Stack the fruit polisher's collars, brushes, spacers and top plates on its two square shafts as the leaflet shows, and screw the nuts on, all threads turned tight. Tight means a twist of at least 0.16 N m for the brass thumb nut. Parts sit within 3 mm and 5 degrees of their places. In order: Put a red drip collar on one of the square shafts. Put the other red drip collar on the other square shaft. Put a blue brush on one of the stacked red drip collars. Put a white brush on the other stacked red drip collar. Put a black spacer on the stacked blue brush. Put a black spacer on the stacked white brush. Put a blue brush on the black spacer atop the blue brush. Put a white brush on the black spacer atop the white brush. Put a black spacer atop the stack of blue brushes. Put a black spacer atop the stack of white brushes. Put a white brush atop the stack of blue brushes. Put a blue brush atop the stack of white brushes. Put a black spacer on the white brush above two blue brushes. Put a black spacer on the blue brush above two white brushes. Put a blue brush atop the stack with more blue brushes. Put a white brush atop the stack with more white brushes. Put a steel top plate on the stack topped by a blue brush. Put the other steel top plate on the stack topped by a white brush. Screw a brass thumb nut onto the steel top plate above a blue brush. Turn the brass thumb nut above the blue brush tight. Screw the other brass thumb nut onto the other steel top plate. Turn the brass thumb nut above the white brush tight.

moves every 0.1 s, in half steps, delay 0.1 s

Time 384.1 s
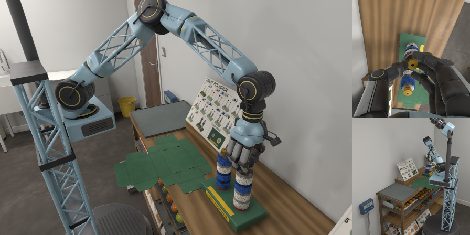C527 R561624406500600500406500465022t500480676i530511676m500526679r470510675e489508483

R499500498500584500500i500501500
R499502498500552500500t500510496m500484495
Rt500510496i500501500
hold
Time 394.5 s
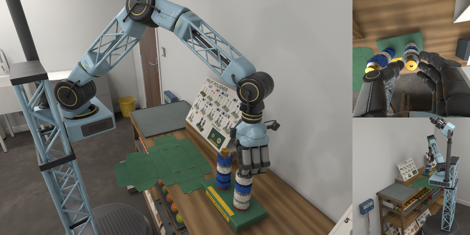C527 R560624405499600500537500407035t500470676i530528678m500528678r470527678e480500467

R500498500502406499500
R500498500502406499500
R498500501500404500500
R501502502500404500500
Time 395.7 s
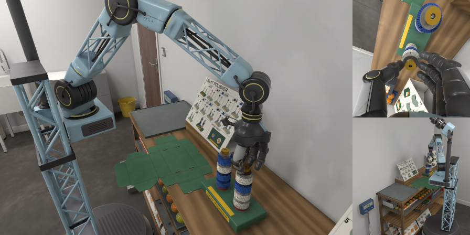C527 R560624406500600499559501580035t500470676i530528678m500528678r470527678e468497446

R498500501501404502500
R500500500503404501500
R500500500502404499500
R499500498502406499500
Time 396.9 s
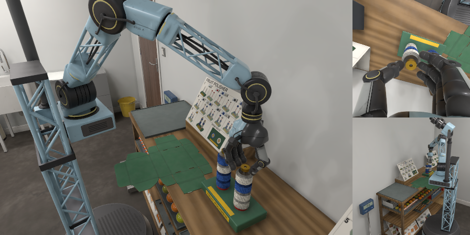C527 R560624405500600499438501578034t500470676i530527678m500527678r470527678e462499432

R500500500500512500500t500508500i500491500m500492500r500491500
R500500500500518500500t500510500i500495500m500495500r500495500
R502500499500532500500t500501500i500495500m500499500r500495500
R502500499500550500500t500504498i500498499m500496498r500498499
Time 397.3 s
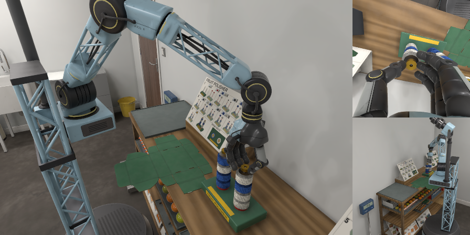C527 R560624405500600500446500584025t500475676i530521678m500523679r470520678e462499433

R500500500500570500500t500513495i500493498m500490497r500493498
R499500498500586500500t500523491i500489496m500485495r500489496
R497500499500594500500t500525490i500489496m500483495r500489496
R497498502498594501500t500524490i500491497m500481494r500491497
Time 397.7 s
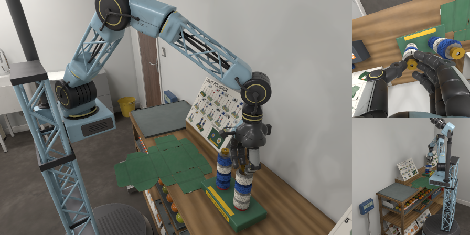C527 R560624405500600500498500600022t500479675i530512675m500524678r470512675e465498437

R496498505498594501500m500478493
R497500507497594499500t500521491
R497498507497594499500t500519492i500500501m500478493r500500501
R499498506498594501500t500517493i500501501m500479494r500501501
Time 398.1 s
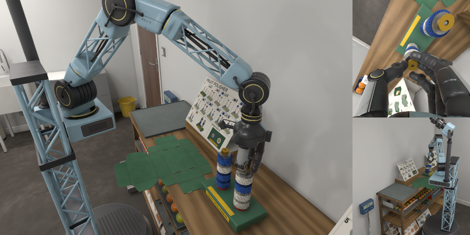C527 R560624405500600500563500578022t500480675i530506673m500525679r470505673e468497445

R500500507500594500500t500515494i500502501m500480494r500502501
R500500507500594500500t500514495i500503501m500481495r500503501
R500500507498594501500t500513495m500482495
R500500507499594503500i500503501m500483495
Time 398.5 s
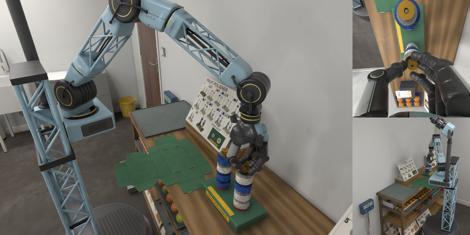C527 R559624405500600500599500510023t500479675i530508675m500525679r470508675e472497454

R500500507498594501500t500512495r500502501
R502500506500594500500
R502500506500594500500
R502500506500594500500
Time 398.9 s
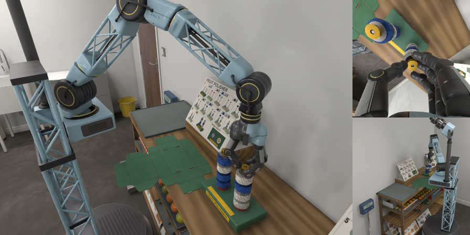C527 R559624406500600500587500451023t500479675i530510675m500525679r470509676e475497460

R503500505498594501500
R503500505501594502500
R502500503501594502500
R502500503500594500500
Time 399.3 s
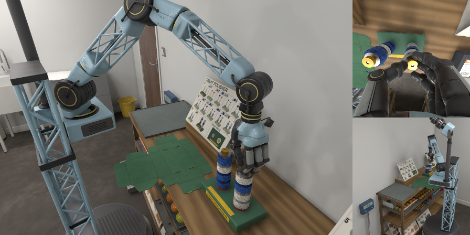C527 R560624406500600500535500406023t500479675i530510675m500525679r470510676e479499467

R502500503500594500500
R502500503500594500500
R503502501500594500500
R503500501500594500500
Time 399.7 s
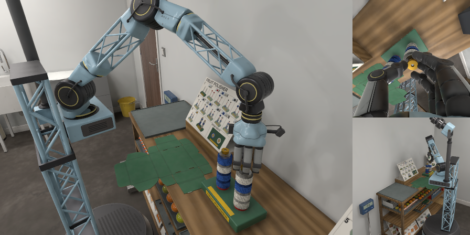C527 R560624406500600500459500409023t500480675i530510675m500525679r470510676e484503476

R503500501500594500500
R502502499500594500500
R500500500500594500500
R500500500500594500500
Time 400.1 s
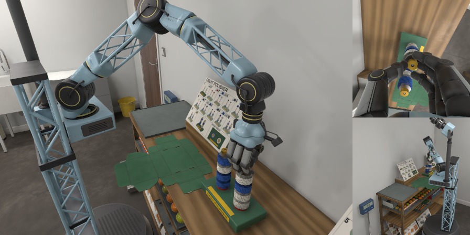C527 R561624406500600500410500457023t500480675i530510675m500525679r470510676e488507482

R499500498500594500500
R499500498500586500500t500512496i500499500m500481494r500499500
R500500500500552500500
R498500501500518500500
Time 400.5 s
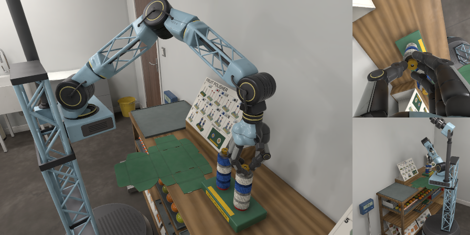C527 R561624405500600500401500511023t500479676i530510675m500525679r470509676e491511486

hold
hold
R498500501500496500500t500508497m500488496
R498500501500492500500t500502499m500496499
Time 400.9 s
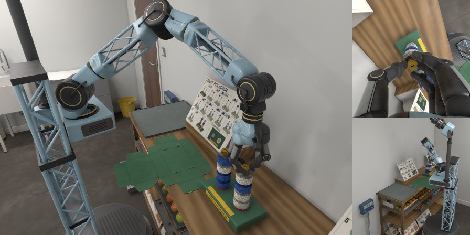C527 R561624405500600500401500513023t500479676i530509675m500525679r470509676e491512487

R498500501500488500500t500499500m500501500
R496500500500484500500i500501500r500501500
R496500500500476500500i500502500m500501500r500502500
R497500499500464500500t500499500m500501500
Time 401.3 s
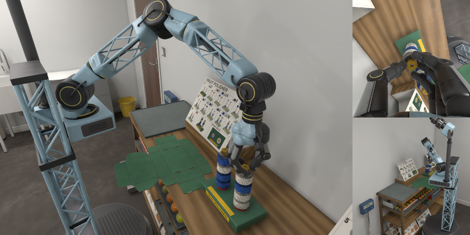C527 R560624405500600500400500504026t500477676i530510675m500526679r470509676e491511486

R497500499500440500500t500497500i500504500m500504500r500504500
R497500499502420499500t500493499i500512501m500506499r500511501
R497498499502410499500t500492499i500514502m500504499r500515502
R497498499500408500500i500512502m500501499e485482476
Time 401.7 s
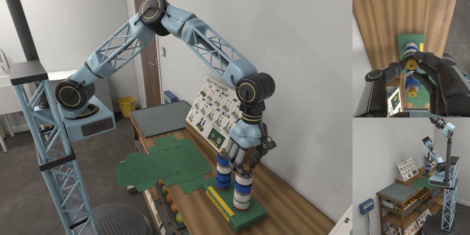C527 R560625405500600501409500458035t500472676i530517676m500530679r470516676e489508482

R498498501500408500500t500498500m500498499r500508501
R501500502500406500500t500501500i500504501m500497500r500504501
R502498499500404500500
R500500500500404500500
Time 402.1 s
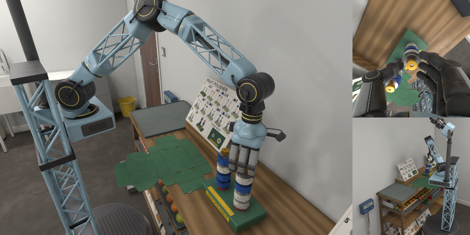C527 R560624405500600500457500410037t500469675i530526678m500529678r470527678e485504477

R501500502502406499500m500499500
R500498500502406499500
R499498498500404500500
R498500501501404502500
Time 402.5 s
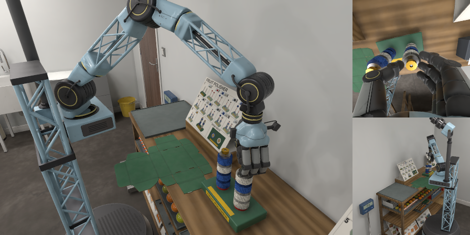C527 R560624405500600500535500406035t500470675i530527678m500528678r470527678e480500468

R501500502501404502500
R500500500502406499500
R500498500502406499500
R498498501500404500500
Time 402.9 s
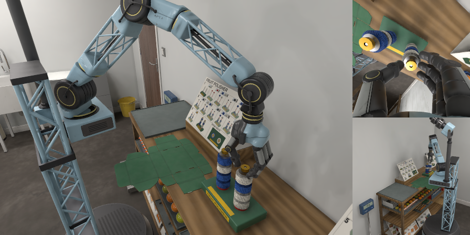C527 R560624406500600500583500444035t500470675i530527678m500528678r470527678e477499462

R499500503500404500500
R499500503500404500500
R500500500501406502500
R500500500503406501500
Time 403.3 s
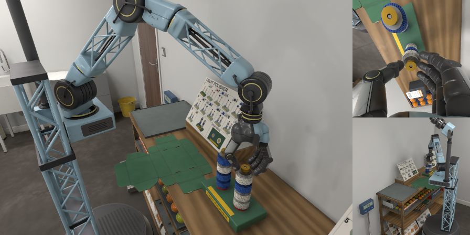C527 R560624406500600499598501521035t500470675i530527678m500528678r470527678e473497454

R500500500502404499500
R499498498502404499500
R498498501500404500500
R498500501500406500500
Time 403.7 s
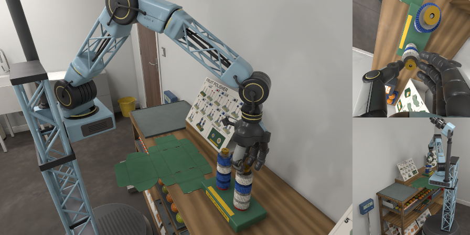C527 R560624406500600500561500580035t500470675i530527678m500528678r470527678e469497446

R498500501500406500500
R498500501500404500500
R500500500501404502500
R500500500503404501500
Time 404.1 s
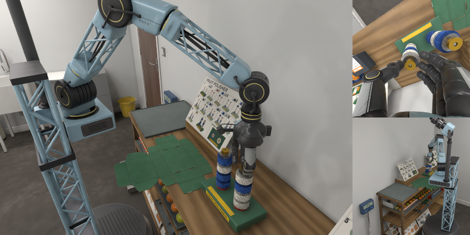C527 R560624406500600499503501600035t500470675i530527678m500528678r470527678e466497441

R500500500502406499500
R497500499500410500500
R498500501500440500500
hold
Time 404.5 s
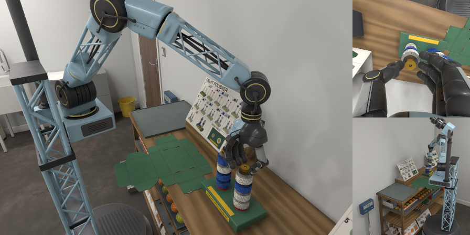C527 R560624406500600499440501580035t500470675i530527678m500528678r470527678e462499434

R500500500500496500500
R500500500500500500500
hold
Ri500499500m500498500r500499500
R500498500500504500500t500504500i500496500m500495500r500495500
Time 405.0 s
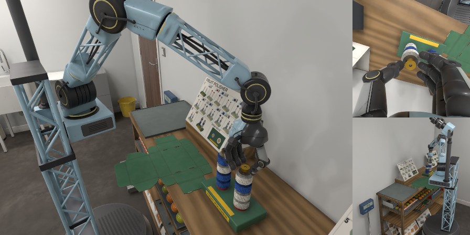C527 R560624406500600500437500578035t500470675i530527678m500528678r470527678e462499433

R502498499500506500500m500495500
R502500499500510500500i500496500m500494500r500495500
R501500497500516500500t500504500i500496500m500494500r500495500
R501500497500532500500t500504500i500496500m500499499r500495500
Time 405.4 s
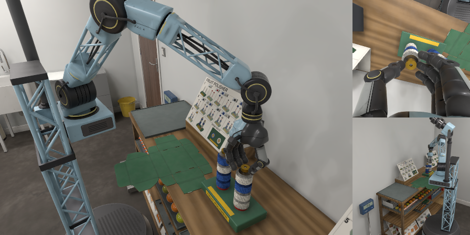C527 R560624406500600500442500581027t500473675i530523678m500523679r470522678e463499433

R502500496500548500500t500499500i500496500m500500499r500495500
R502500496500570500500i500496500r500495500
R501500497500588500500i500496500r500495500
R499500498497596499500i500496500m500498499r500495500
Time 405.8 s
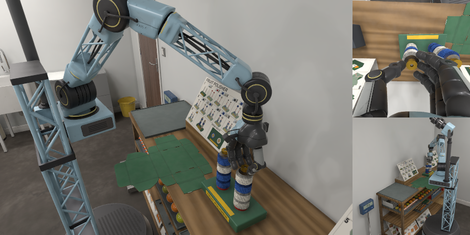C527 R560624405500600500471500596029t500474676i530519678m500525679r470517678e464499436

R497500499497598499500i500496500m500498499r500495500
R496500500500598500500i500496500m500499499r500495499
R496498500500598500500i500496500r500495500
R498498501498598501500i500496500r500496500
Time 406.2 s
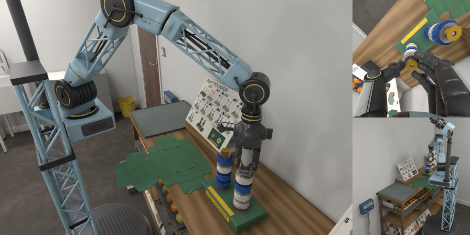C527 R560624405500600500550500587030t500473676i530514678m500526678r470510678e468497446

R499500503498598501500i500495500m500499500
R497500502500598500500i500495500m500499500r500498500
R497500502500598500500i500501500r500499500
R498500504498598501500t500511497i500496498m500494499r500494498
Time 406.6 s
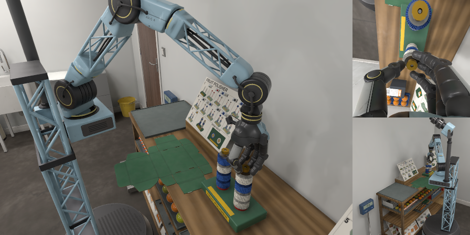C527 R559624405500600500595500532031t500473675i530509678m500526678r470507678e472497453

R499500506498596501500t500521492i500491495m500488496r500489495
R499500503500596500500t500527488i500487494m500483495r500486493
R500500500499596498500t500523490
R502500499498594501500i500493498m500480494r500493498
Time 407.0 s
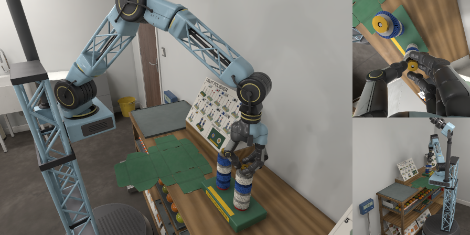C527 R559625406500600501592500461023t500481673i530499673m500527678r470495673e476498461

R503500501498594501500t500521491m500478493r500497499
R502500499498594501500r500498500
R502500499500592500500i500498500m500477493
R501500497500592500500m500476493r500498500
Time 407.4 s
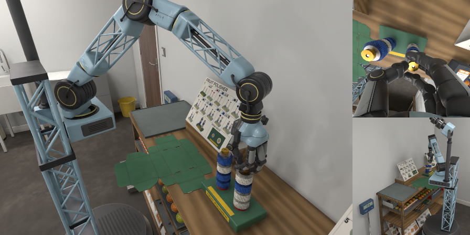C527 R560625407500600500546500411023t500482673i530495672m500528679r470491671e480500468

R500500496500574500500t500520491m500475492
R498500497499548503500
R498500497501532502500
R496500498500528500500
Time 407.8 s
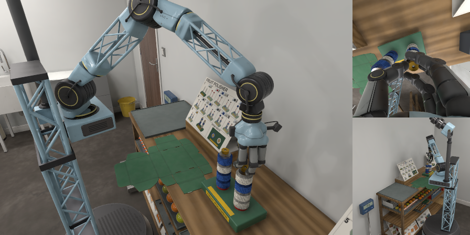C527 R561625407500600500500500400023t500483673i530493672m500529679r470489671e482502472

R496500498500528500500
R496500498501528502500
R496500498501528502500
R496500498500528500500
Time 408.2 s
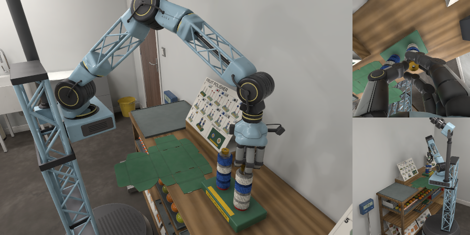C527 R561625407500600500482500402023t500483674i530493672m500529679r470489671e483502474

R496500498500528500500
R494500499500528500500i500499500m500474492
R494500499501526502500
R494500499501526502500
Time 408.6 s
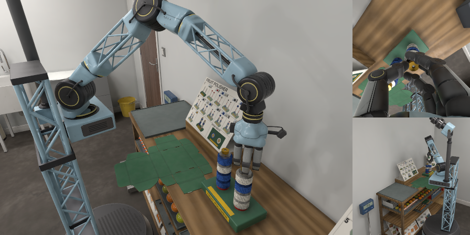C527 R561625407501600500459500409023t500483674i530493672m500529679r470489671e485504476

R494500499501528502500
R494500499500528500500
R494500499500528500500m500473491r500499500
R494500499500528500500
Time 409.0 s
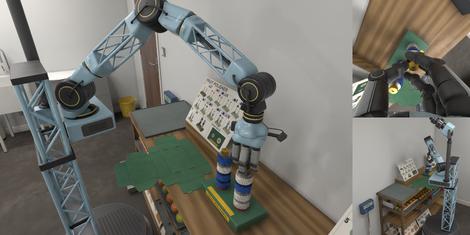C527 R562625406500600500444500417023t500483674i530493672m500529679r470489671e486505478

R496500500501528502500
R496500500501528502500
R496500500500526500500
R494500502500526500500
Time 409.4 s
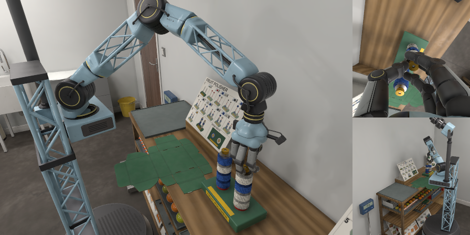C527 R562625406500600500426500433023t500483674i530493672m500529679r470488671e488507480

R494500502502528499500
R494500502503528501500
R494500502501528502500
R494500502500528500500
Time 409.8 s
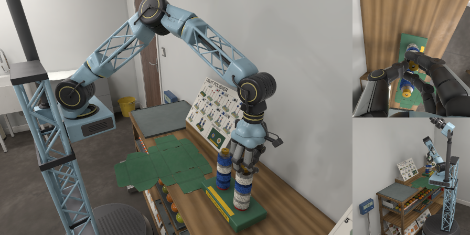C527 R562625405500600500413500450023t500482674i530493672m500528679r470488671e489508482

R495500503500528500500
R495500503500528500500
R495500503501526502500
R495500503501526502500
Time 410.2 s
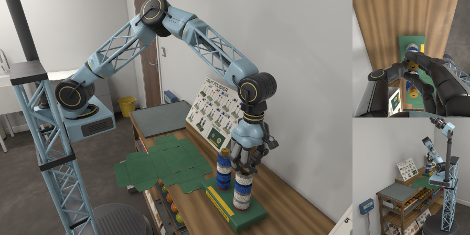C527 R562625405500600500406500467023t500482674i530493672m500528679r470488671e489509483

R495500503502528499500
R495500503502528499500
R495500503500528500500
R496500505501528502500
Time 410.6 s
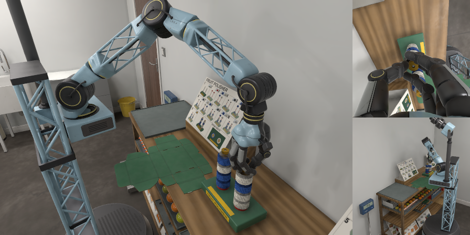C527 R562625405501600500401501487023t500482674i530493672m500528679r470488671e491510485

R496500505501526502500
R496500505500526500500
R496500505500528500500
R496500505500528500500
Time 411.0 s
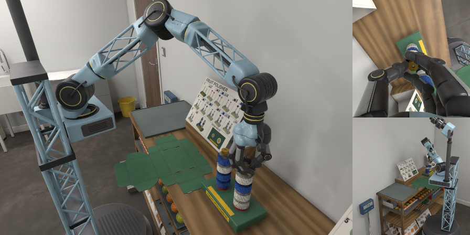C527 R561625405500600500400500507023t500482674i530493672m500528679r470488671e492512486

R498500504500520500500
Rt500520491m500473490
hold
hold
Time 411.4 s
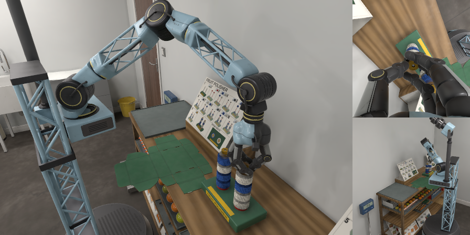C527 R561625405501600499402501522022t500483674i530493672m500527679r470488671e492513488

R497500502503500501500
R497500502503502501500
hold
R496500505500502500500
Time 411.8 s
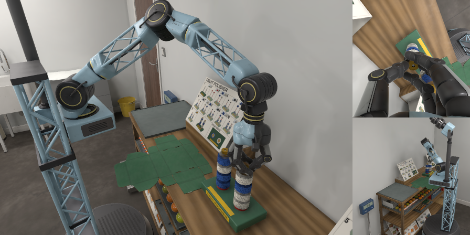C527 R561625405500600500403500523022t500483674i530493672m500527679r470488671e492513487

R495500503500510500500
R497500502500516500500
R497500502500520500500
R497500502500520500500
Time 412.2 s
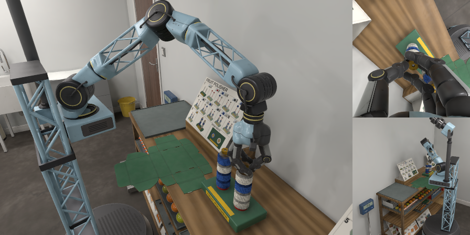C527 R561625405501600500405501531022t500483674i530493672m500527679r470488671e493513488

R497500502501520502500
R497500502501520502500
R497500502500522500500
R495500503500520500500
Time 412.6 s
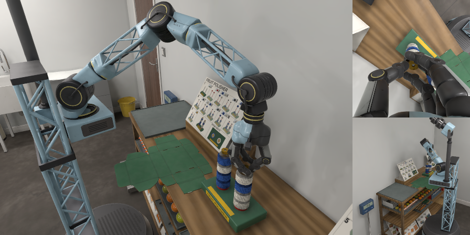C527 R561624405500600500410501545021t500483674i530493672m500527679r470488671e493514489

R497502502500516500500
R497502502501510502500
R497502502501508502500
R500500500500500500500
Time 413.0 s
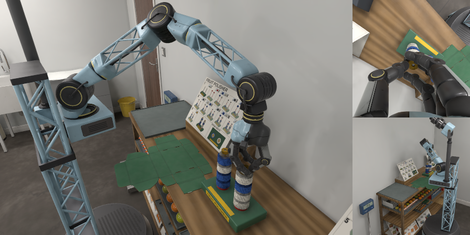C527 R561624405501600500416501554021t500483674i530493672m500527679r470488671e494515490

hold
Rt500519492i500499499m500472489
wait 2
R498498501t500517493m500478493
Rt500508497m500488497
R498498501t500500499m500499500
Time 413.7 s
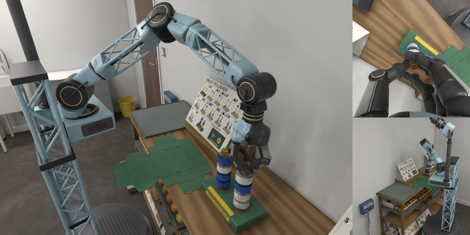C527 R561624405501600499415501553022t500483674i530492671m500528679r470488671e494515490

Rt500499500i500501500m500500499r500501500
Ri500502500m500501499
Rt500500499r500502500
Rt500499500i500503501m500502500r500503501
Rt500494500i500509502m500505500r500509502
Rt500488501i500520505m500507500r500519504
R500498500t500484501i500524505m500508500r500525505
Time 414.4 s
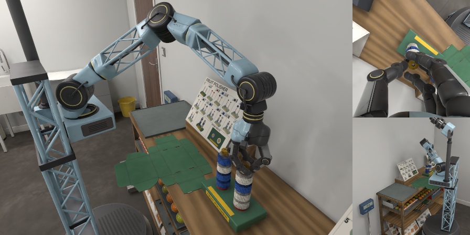C527 R561624405501600500415501553029t500479674i530496672m500531679r470492672e494515490

R500488500t500489501i500521504m500506499r500527504
R500474500t500495501i500518503m500502500r500521503
R498450501i500512501m500499499r500515501
R493432497t500501500m500498500r500508501
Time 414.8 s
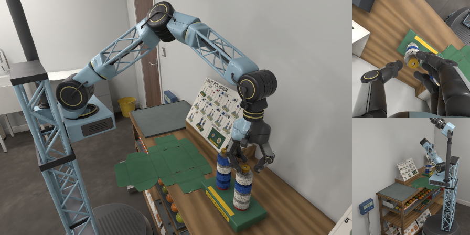C527 R561620405501600500415501553049t500466676i530524678m500538678r470523678e492513490

R467434486t500502500m500497500
R437452472i500502500m500497500
R420464464t500502500m500497500
R416470462m500497500
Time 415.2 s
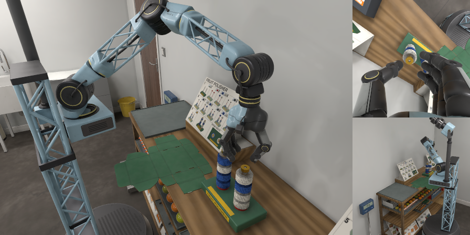C527 R552608401501600499415501553045t500467676i530529678m500535678r470529678e486503490

R426474467m500497500
R439476472m500497500
R462480482m500497500
R479484490m500497500
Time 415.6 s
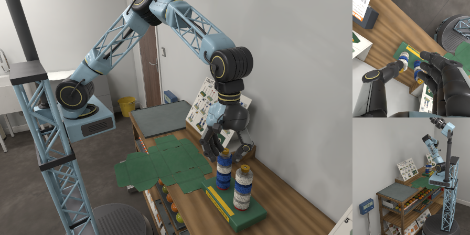C527 R539603394501600500415501553041t500468676i530529678m500532678r470529678e481498488

hold
R498496501
hold
hold
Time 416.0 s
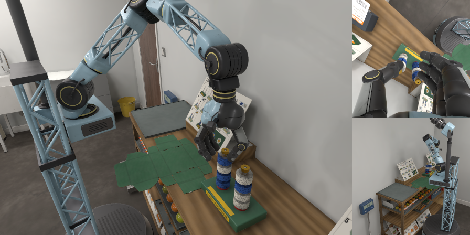C527 R536601393501600499415501553038t500468676i530529678m500530678r470529678e479496488

hold
hold
hold
hold
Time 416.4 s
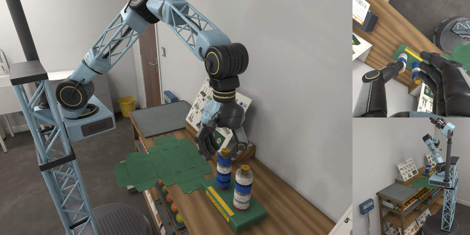C527 R536601393501600499415501553038t500468676i530529678m500530678r470529678e479496488

hold
hold
hold
